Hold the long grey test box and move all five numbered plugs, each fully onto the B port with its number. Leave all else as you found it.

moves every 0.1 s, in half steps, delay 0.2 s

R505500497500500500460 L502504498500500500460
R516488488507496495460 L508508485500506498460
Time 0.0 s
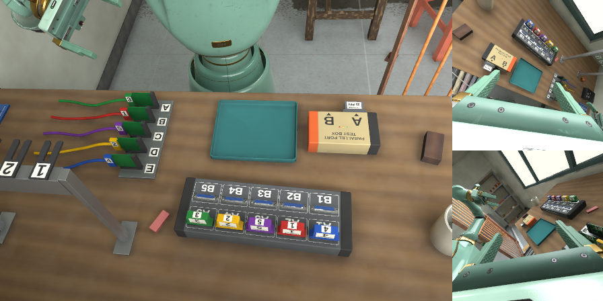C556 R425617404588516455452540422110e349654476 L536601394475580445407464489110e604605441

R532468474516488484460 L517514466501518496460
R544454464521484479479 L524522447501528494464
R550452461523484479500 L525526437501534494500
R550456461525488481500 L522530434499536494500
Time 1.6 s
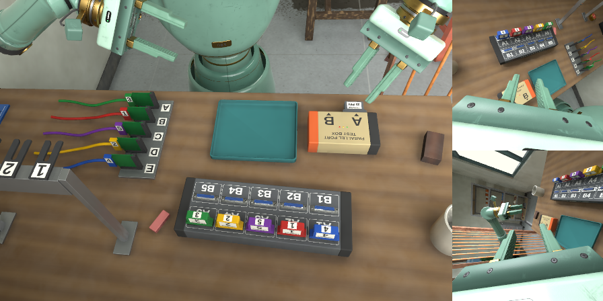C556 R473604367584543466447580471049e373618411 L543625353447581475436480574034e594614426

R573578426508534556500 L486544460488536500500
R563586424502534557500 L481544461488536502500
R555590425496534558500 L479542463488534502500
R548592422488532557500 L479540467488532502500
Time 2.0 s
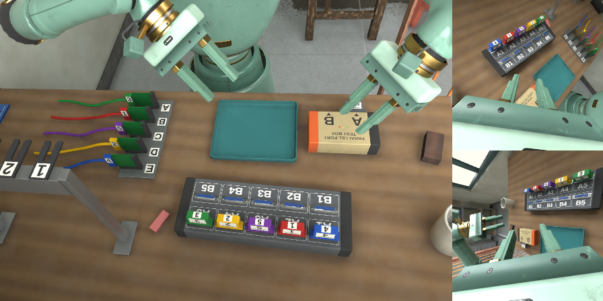C556 R488620352551573454416554493049e398603400 L539634345441579484458486590034e586616419

R542592421480530554500 L478540471487532504500
R534594418473528551500 L476542472487532504500
R526594417465524545500 L476540472487530504500
R519584424462516537500e595538514 L477534476489526505500
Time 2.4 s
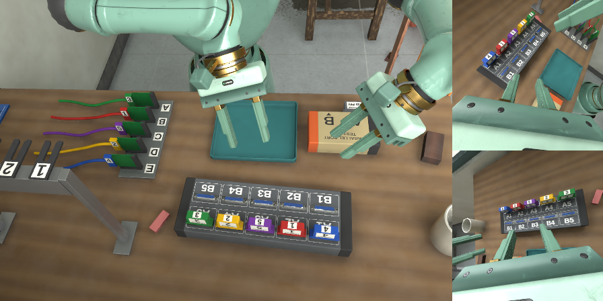C556 R495636338514579441403523507049e420598399 L535641339436577491478493597034e579616414

R515570436463510529500e574540517 L482528481492520503500
R512542457475506519500 L490516488494512501500
R509520481487502508500 L497508492
R507508495
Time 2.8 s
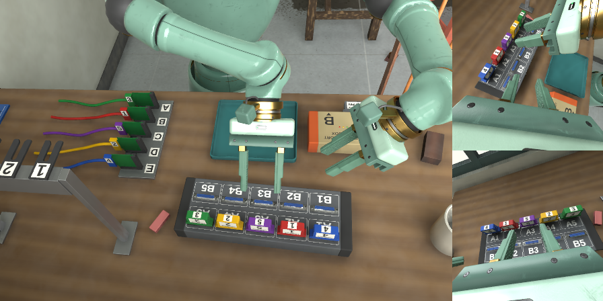C556 R498651323489563423401502516049e444606402 L530647336433575497496500600034e568616408

R505504497
hold
hold
R507504497
R509506495 L505504493
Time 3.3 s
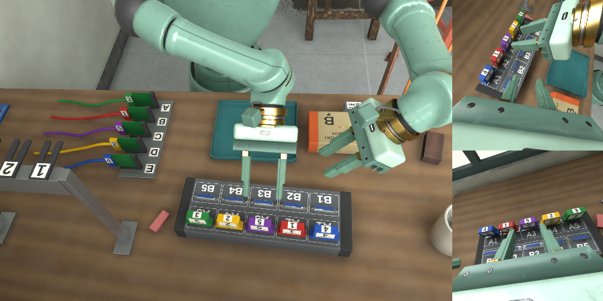C556 R498652323487560421401500516049e447609404 L530647336433575497497500600034e566616408

R509506493 L507506491
R507506493
hold
hold
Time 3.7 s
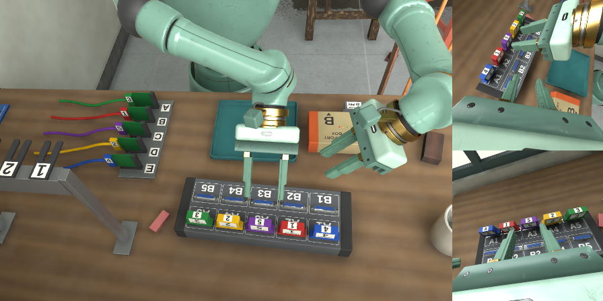C556 R499653322487560421401500516049e448610404 L530648335433575497496500600034e566616407

R505502497
L503502494
R505500497e479492489 L503500494e506506499
Re478494485 Le514514498
R503502494e474496482 Le521520497
Re475496480 L503500496e523520497
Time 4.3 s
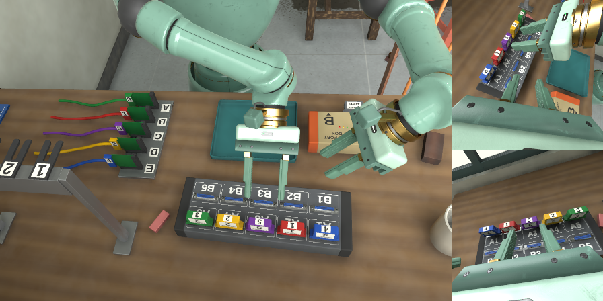C556 R499652322487560421401500516049e448610404 L530647335433575497496500600034e566616407

Re475498480 Le523522495
Re475500480 Le521524493
Re475502480 Le520526491
R503500494e477502480 Le520524491
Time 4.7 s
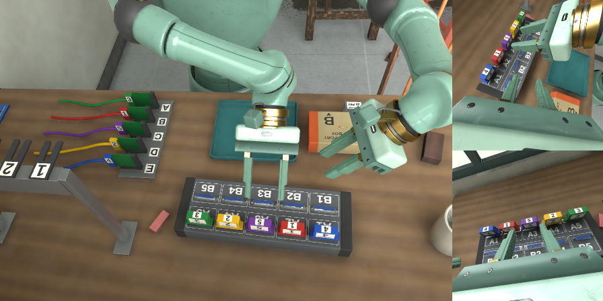C556 R499652322488560421401501516049e446611401 L530647335434575497496501600034e570621407

Re477502480 Le518524490
Re476504482 Le516526490
Re478506483 Le512524488
R503504496e480506485 L503502496e510522487
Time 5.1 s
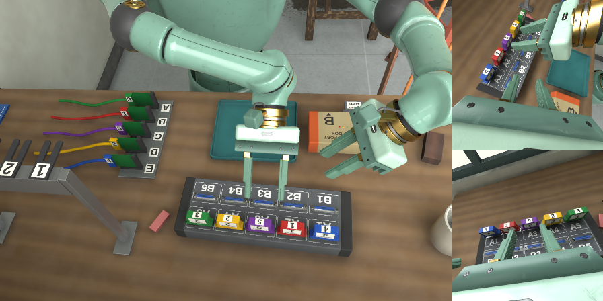C556 R499652322488560421401501516049e444613398 L530647335434575497496501600034e574627405

R503504496e480506485 L505504497e510522487
Re480506485 Le510522487
R503504496e482504487 L503506496e506518489
R503504496e485500492 Le503508492
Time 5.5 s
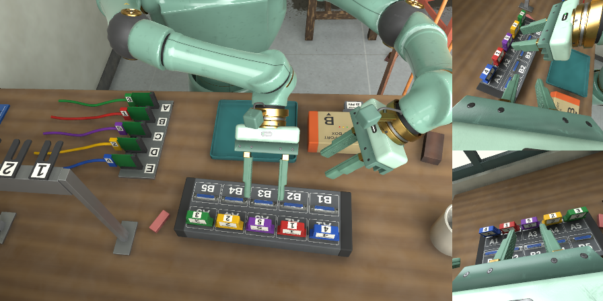C556 R499652322488560421401501516049e442615395 L530647335434575497496501600034e577632403

hold
L502504498
hold
hold
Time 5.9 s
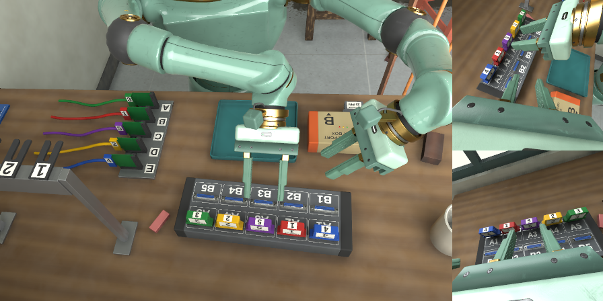C556 R499652322488560421401501516049e442617393 L530647335433575497496501600034e578635402

hold
R496514483502502502500
R492524471502504502500
R492532460
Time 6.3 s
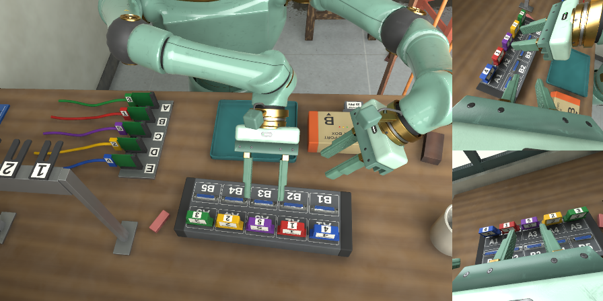C556 R499653322487560421401501516049e442617393 L530648335433575497496501600034e578635402

R496530461
R497526465
R498522471500500500497
R499516478
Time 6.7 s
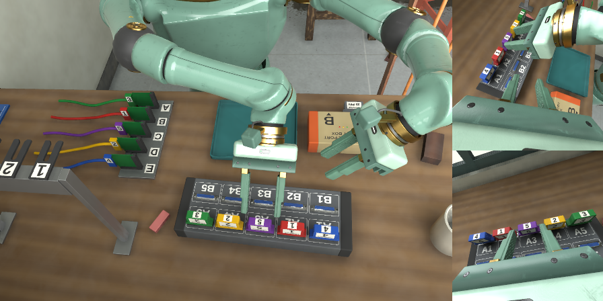C556 R497658315485561422402500518049e444623392 L530648335433575497496500600034e578635402

R502510486
R503506490
R503504494
hold
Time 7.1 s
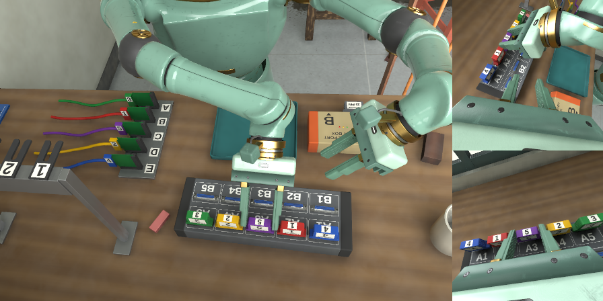C556 R496661311485560422402499518046e445625392 L530648335433575497496500600034e578635402

R503502496500500500460
R503502496500500500460
R505502497500500500460
hold
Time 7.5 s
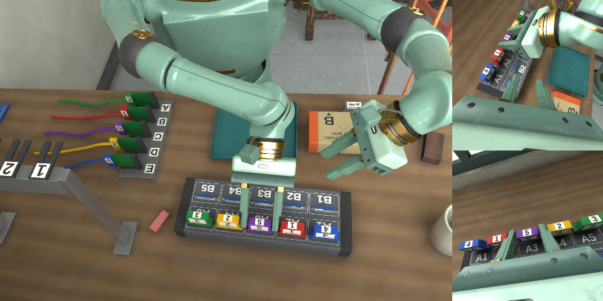C556 R496661311486560422402500518041e445625392 L530648335433575497496500600034e578635402

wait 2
R509502505500496500500
R516502514500492500500
R526502528502486500500
R535502537502482500500 L502502498
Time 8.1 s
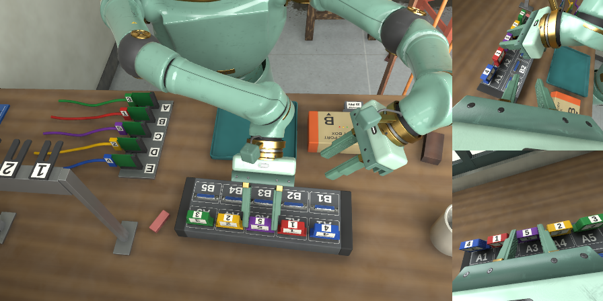C556 R497661313487560421401500515041e443625392 L530648335433575497496500600034e578635402

R538502542502480500500
R536502542500482500500
R528502532500484500500
R523502525500488500500
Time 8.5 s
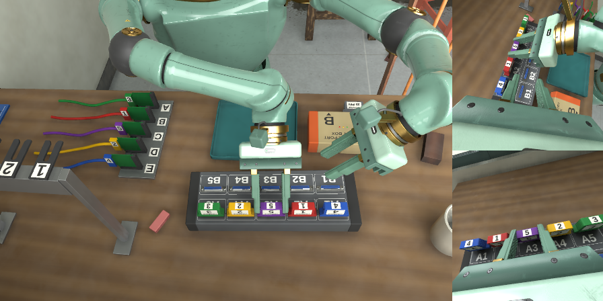C556 R503661321498560420400499502041e440622391 L530648335433575497496500600034e578635402

R516502514
R510502503502498500510
R505502497502500500508
R503502496
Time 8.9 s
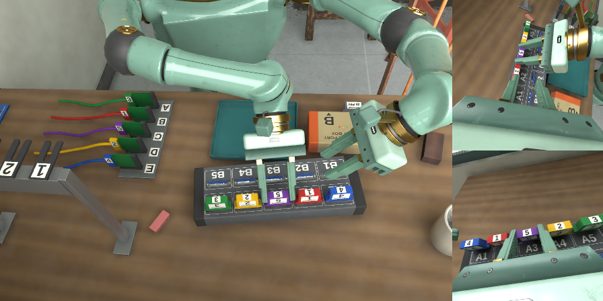C556 R506661324502560420400499497049e439621391 L530648335433575497496500600034e578635402

hold
hold
R502502498
R502502502
R502496514
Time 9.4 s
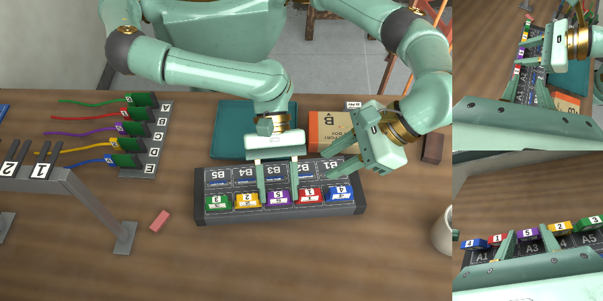C556 R506661324502560420400499497049e439621391 L530648335433575497496500600034e578635402

R502492527500498500500e475462506 L501504496
R503490533500488500500 L492508487
R503492533500478500471 L481512477
R503502523500470498500 L474516472502500500500
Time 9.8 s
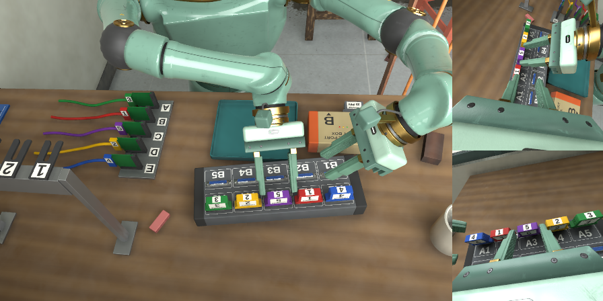C556 R506659329503560420400499495049e438618392 L530648335433574497496500600034e578635402

R502512512498464498469 L474518472
R502520502498462498500 L473520474
R503522496498460500500 L473524478
R503520492498462500500 L476530486
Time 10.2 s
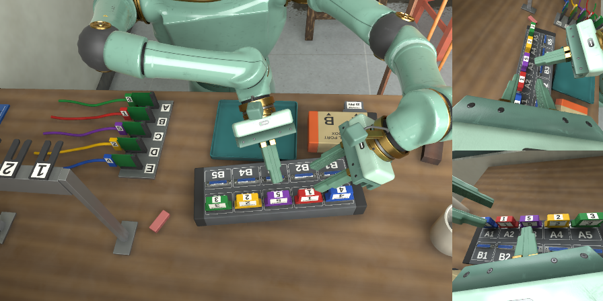C556 R506660333525559423405500470000e425618389 L523651329433574498496499600034e570635397

R505516493498466498500 L483530493
R505510497498478498500 L490520497
L499508496
hold
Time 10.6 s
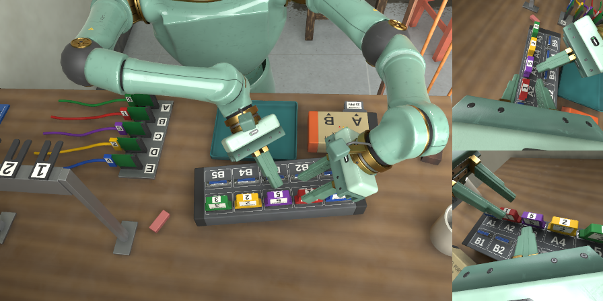C556 R506663333541558429414500449000e417623387 L519656328433575498496499600034e568637396

hold
R503504496
hold
L502502498
L500502500
R501504496
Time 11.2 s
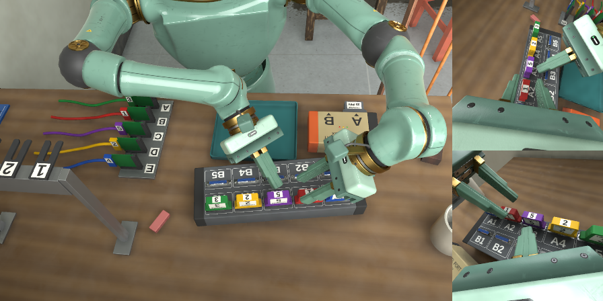C556 R506663333542557430414500448000e415624387 L519656327433574498496500600034e568638396

hold
hold
R502502498
R502506498 L503512494
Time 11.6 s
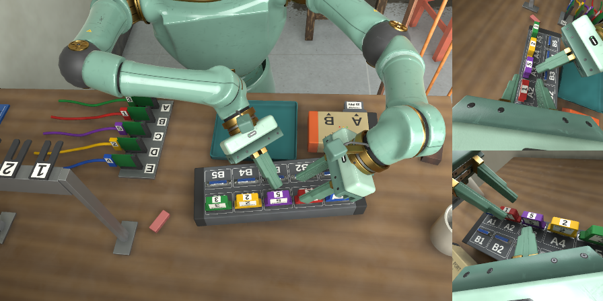C556 R506663332542557430414500448000e415624387 L519656328433574498496500600034e568638396

R502516498 L505526495500500502500
R504526499 L505538495
R504528499 L505542495
R502526498 L503538496500500500494
R500528498502500500500 L503530496
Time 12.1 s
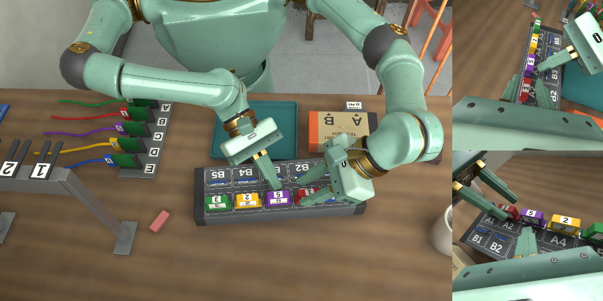C556 R507666333542557430414500448000e415626387 L519662327433574498496500600034e569642397

R500532498e488502500 L503522494500500500489
Re490500501 L503514492
hold
hold
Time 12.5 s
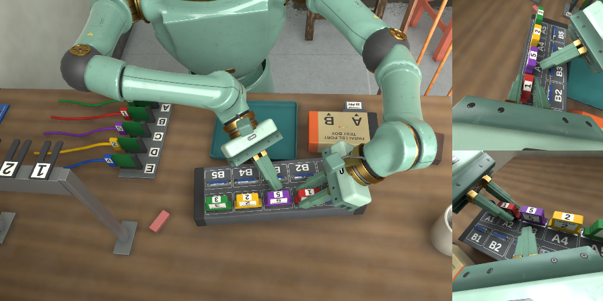C556 R506666333544555429415500448000e415626387 L519666328433574497496500600021e570644397

L503506492502500500479
hold
hold
hold
